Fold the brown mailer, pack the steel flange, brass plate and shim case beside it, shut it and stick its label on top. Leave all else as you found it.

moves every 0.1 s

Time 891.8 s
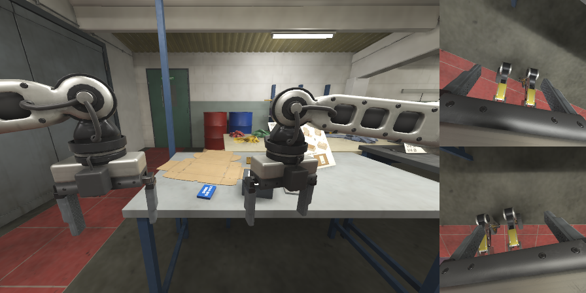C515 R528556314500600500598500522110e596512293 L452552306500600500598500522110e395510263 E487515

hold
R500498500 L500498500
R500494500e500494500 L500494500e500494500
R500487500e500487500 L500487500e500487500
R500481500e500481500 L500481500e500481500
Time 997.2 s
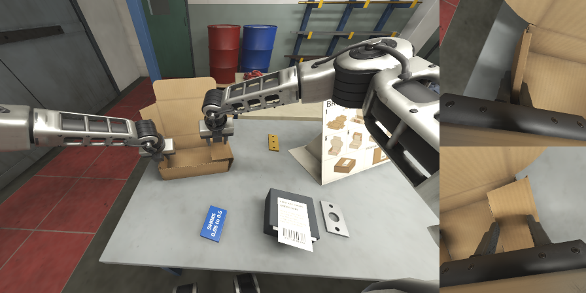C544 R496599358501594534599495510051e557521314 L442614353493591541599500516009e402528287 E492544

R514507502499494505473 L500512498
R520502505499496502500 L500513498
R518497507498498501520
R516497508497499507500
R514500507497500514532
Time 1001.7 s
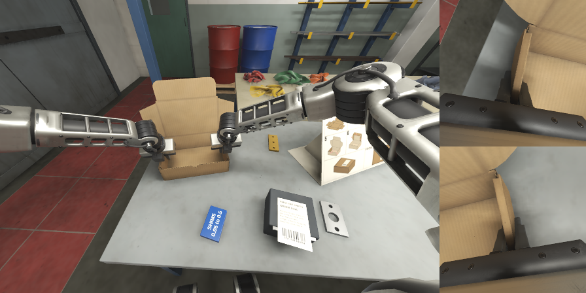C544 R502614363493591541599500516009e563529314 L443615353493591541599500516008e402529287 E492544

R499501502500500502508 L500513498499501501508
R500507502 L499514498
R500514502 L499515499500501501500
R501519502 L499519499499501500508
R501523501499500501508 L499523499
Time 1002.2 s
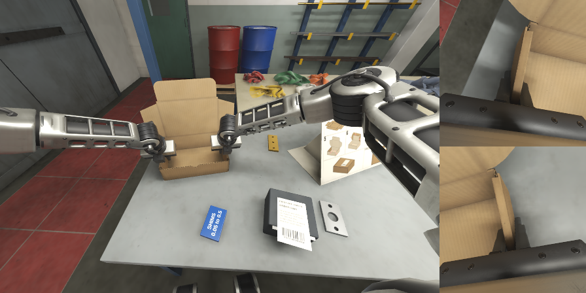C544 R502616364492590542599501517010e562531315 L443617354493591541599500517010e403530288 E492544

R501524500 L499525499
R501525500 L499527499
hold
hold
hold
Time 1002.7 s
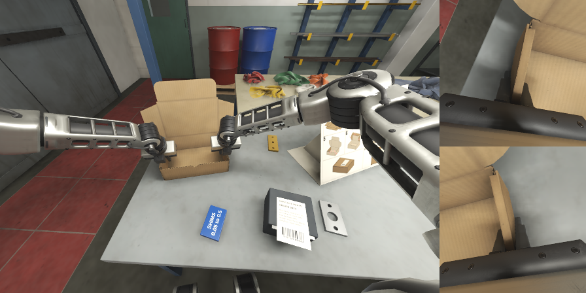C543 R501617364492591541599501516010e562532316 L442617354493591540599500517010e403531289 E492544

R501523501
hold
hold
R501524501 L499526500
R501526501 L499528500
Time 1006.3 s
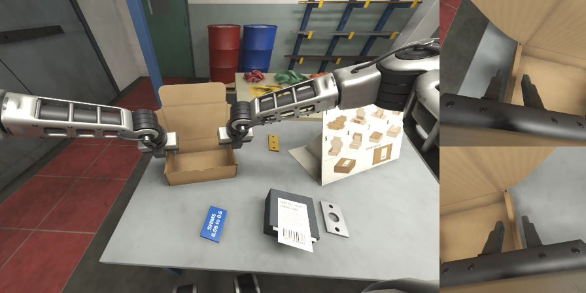C544 R509600356493590542599501516034e574520311 L450600346493590543599500515034e401521285 E492544

R531492494500504500500e526490490 L515463481498501500500e500475494
R547508497500507500514e532498487 L524470469495504500508e503477497
R552510507500510500500 L530481461492508501500e507482500
R554512517499512499513 L533491457490510501512
R553512525499513499500 L533497455489510502500
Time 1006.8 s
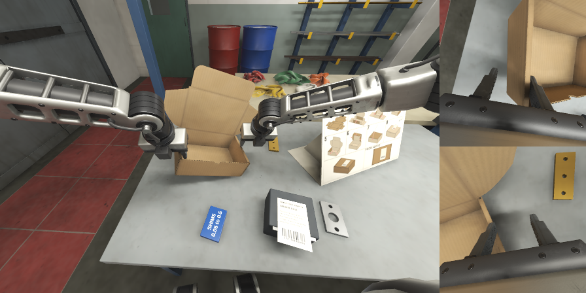C544 R533601359498590543600502500061e589519304 L464588328497595533600502504054e403511284 E492544

R555512528499515497512 L532500453489510502510
R548506528500513499500 L535502453490511500500
R547504528500512499500 L534506454490511500512
R547505529500511499500 L533510455489511501500e526502514
R536503523500508500500 L533515456489511501508e529505515
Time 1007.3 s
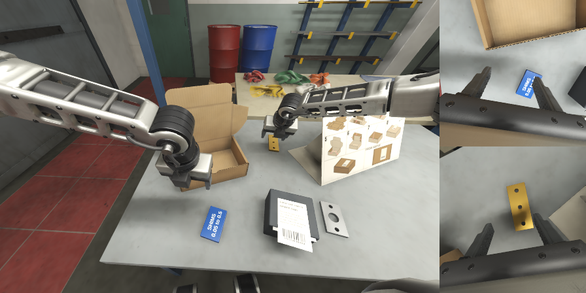C544 R558604374509590542598500478074e595523301 L482591303500599515599503483085e413510289 E492544

R518502511 L532520457490510500500
L528527461491509500500
L522536469492508500500
R499500500 L514533481494506500500
L506518491
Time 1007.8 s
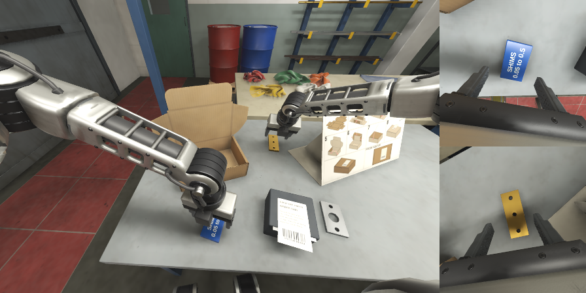C544 R561605375509591541597501477074e595524301 L493605287500600501595500470084e428520296 E492544

hold
hold
hold
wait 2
R499499499
R499499498
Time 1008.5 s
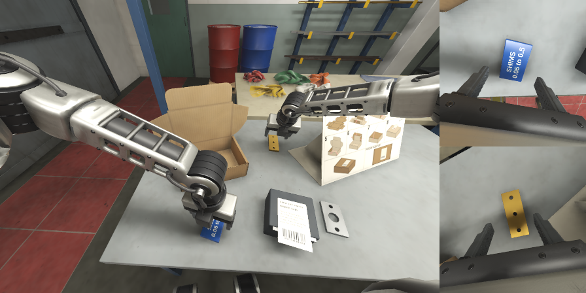C544 R560604375509590542597501477074e595524301 L493605287500600501595500470084e428521297 E492544

hold
hold
hold
R504520508500499499500 L502519504499500500500
R507537514500497499494 L504536508499500501494
R505537511 L503536507499500501500
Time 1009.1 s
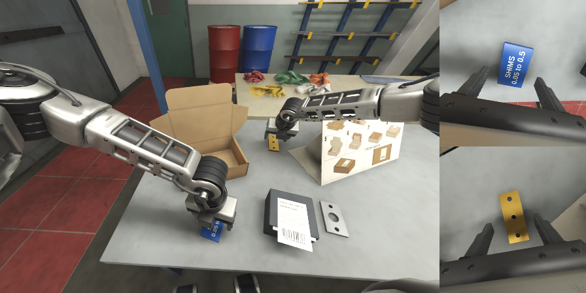C544 R562612378509590541598500479072e593528303 L494613289500600500595500470078e430526298 E492544

R502524504500499500460 L502523502500500500460
R500511500500500500460 L500511499500500499460
R500505500500500500460 L500505500500500500460
R500505500500500500490 L499505500500500500490
R500504499499500500490 L499503500500500500490
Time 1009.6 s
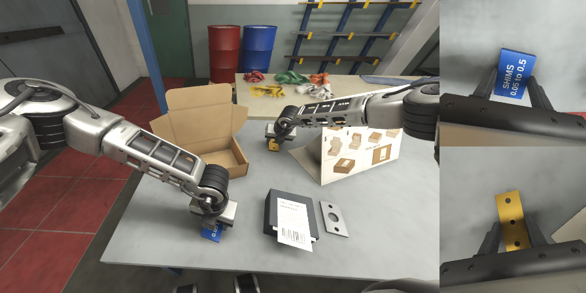C544 R562617379509590542598500480044e591531304 L495618290500600500595500470055e432530298 E492544

R500497500499500500490 L499497500500500500490
R499489497499499500500 L499487501
R493476487500492500500 L498467505500497500500e494477497
R486467477501485500500 L496453509500494500500e487468495
R483465471501479500500 L491452519500490500500
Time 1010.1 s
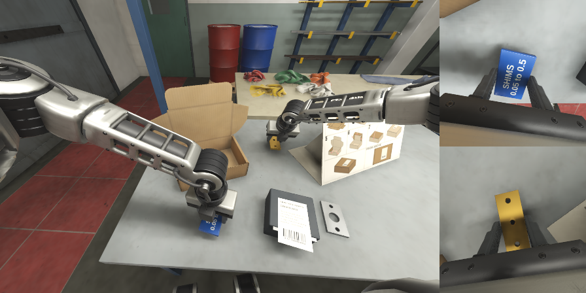C544 R559609374505590542600499491044e596526300 L494606291500600500596500474055e428521297 E492544

R482466471500476500500 L486458530500486500500
R481468470500477500500 L483468539500484500500
R482470472500481500500 L480476544500484500500
R489480482500488500500 L478485547500484500500
L478492550500483500500
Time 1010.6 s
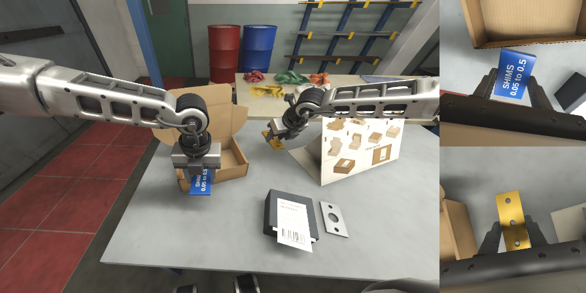C544 R551595360490590541597499526044e606520291 L484591312500600499600500501055e418515293 E492544

L478500551500483501500
L478506550500485501500e502508502
L478513548501489500500e504511503
L480516544501492500500
L487512527
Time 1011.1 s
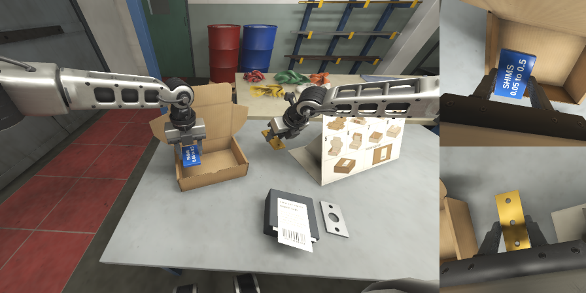C544 R551594360489591541596499526044e606520291 L473594338500600499597500526055e419520294 E492544

hold
hold
L501500500501500500500
hold
L501503499
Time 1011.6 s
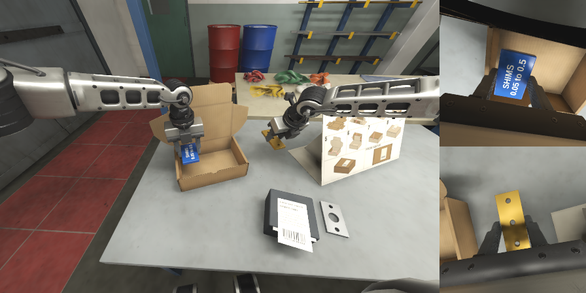C544 R551594360489591541597499526044e606520291 L471596340500600500596500527055e419522294 E492544

L503521498500499500500
L504540497500498500500
L503547498
L501542499
L500530499
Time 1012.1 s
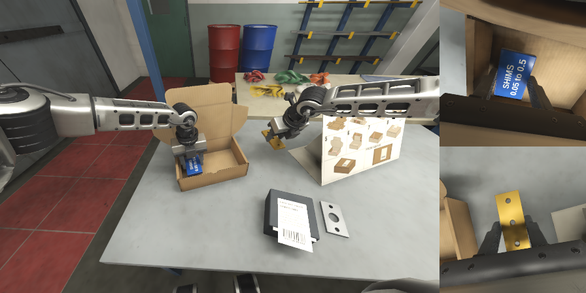C544 R551595360489591541597499526044e606520291 L473613339500600499596500528055e422532296 E492544

L499519500500500500510
L500508500500500500506
L500499500
L500478500
L500458500
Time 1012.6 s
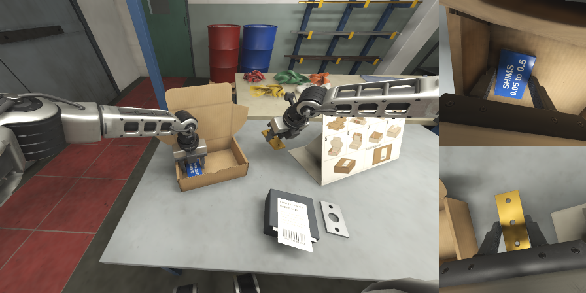C544 R551595360489591541597499526044e606520291 L473615339500600499596500528061e423533296 E492544

L500446500e492466496
L496448498
L480464492502500499500
R496499498 L461483484504500497500
R479498494 L451492480506500497500
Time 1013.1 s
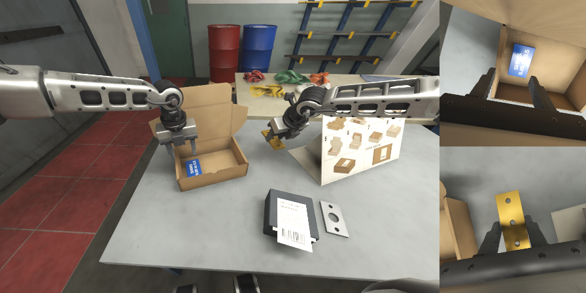C544 R551595360489591541597500526044e606520291 L464594336502600503596497528061e410519290 E492544

R461498489 L450493480506500497500
R452498486e476493520 L451493480505501497500
R451499486500499501500e472493521 L451493480505501497500
R452498486 L451492480505500497500
R452499485 L452492480505500497500
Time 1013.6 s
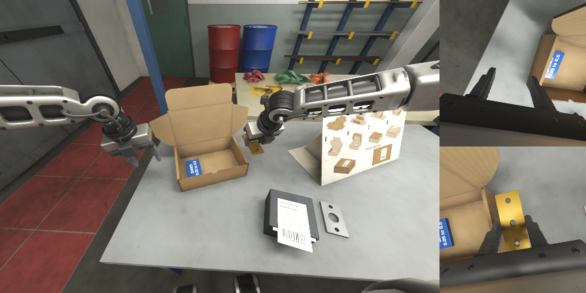C544 R527595353489591541596500527044e593517301 L438590326508599514596489527061e385518268 E492544

R452499485 L452492480505500497500
R452499486500499500500 L454493481505501497500
R452498487 L471496488
R452499486e458498514 L490498496501500500500
R452499487e458497511
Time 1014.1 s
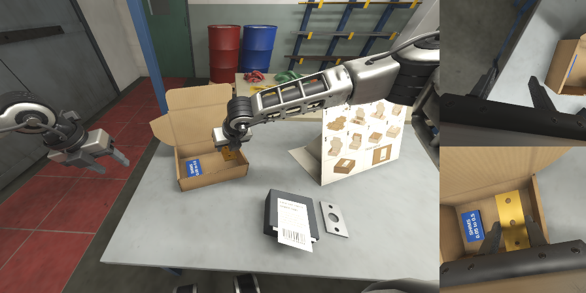C544 R502595346489591541596500527044e573517310 L421587318512597521595483525061e373522249 E492544

R456502487 Le501496501
R472519491
R490538497
R501547500
R502542500
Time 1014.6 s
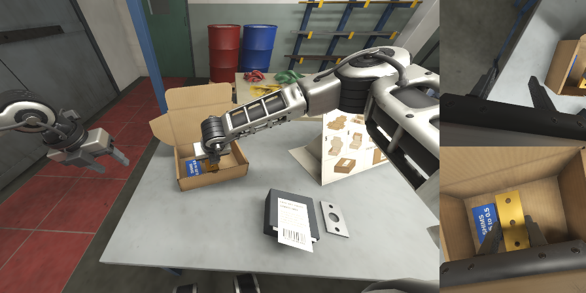C544 R489608342488591541596500528044e559525314 L421587318512597521595483525061e373521249 E492544

R501530499
R501519499500499500510
R500508500500499500507
hold
hold
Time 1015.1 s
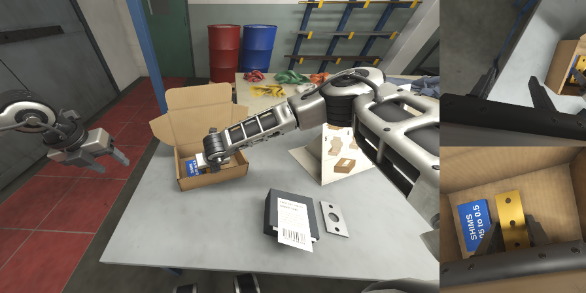C544 R489617342488591541596500528051e558531314 L421587318512597521595483525061e374521249 E492544

R501497499
R501479500
R500458501
R500447500
R503449497
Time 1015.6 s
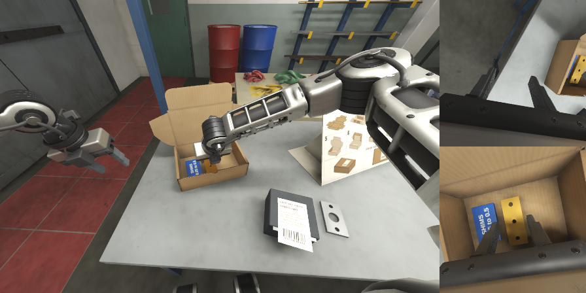C544 R489602342488591541596500528051e561522313 L421587318512597521595483525061e374521249 E492544

R519467489
R536488480500501500500e533486491
R546498476498504500500e540491488
R548498475496507500506e541492485
R548498476494509499500e542496483
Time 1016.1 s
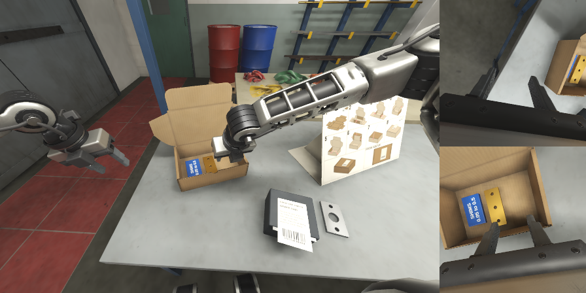C544 R507593333490591539597501524053e579514308 L421587318512597521595483525061e374521249 E492544

R548498476494509499509e542498480
R549498476494509500500e543500475
R549498476494509500506
R549498477494509500500
R549498477494509499506
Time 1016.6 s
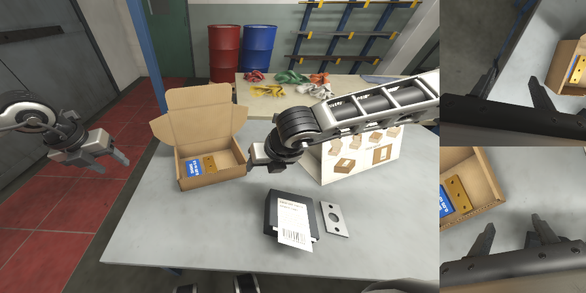C544 R533592320495595531600503507068e603515293 L421587318512597521595483525061e374521249 E492544

R548499476494510499500
R548499477495510499505e539522452
R549500477495509499500
R550501476494509499506
R548503476494509500500
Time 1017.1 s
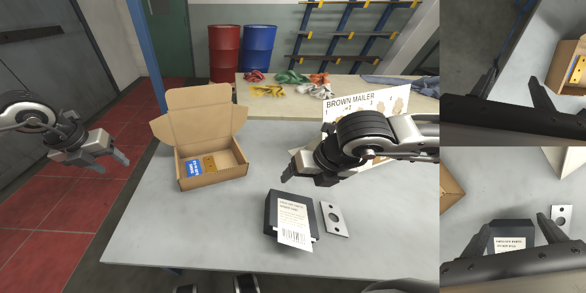C544 R558591308500598522600502490085e623526265 L421587318512597521595483525061e373521249 E492544

R548505475494509500500
R547509475494509499500
R544514474494509499500
R534525476495507499500
R522533479497505499500
